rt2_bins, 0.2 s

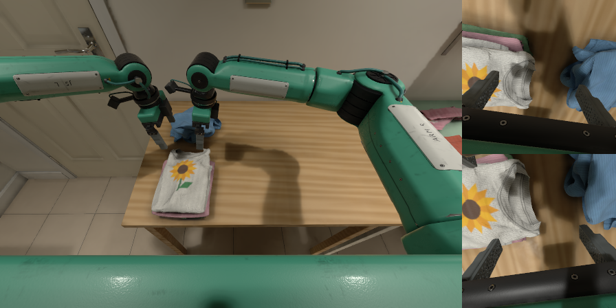R 563 95 139, -1 14 -99, 100 -3 -2, 110. L 565 210 138, 0 -13 -99, 100 -2 0, 110. Base. Head 0 53. Camera 136 1 591, 60 0 -80, 0 -100 0

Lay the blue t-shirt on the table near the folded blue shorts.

0 126 127 130 128 129 126 12 126 128 129 128 128 128 1 127 128 128 128 128
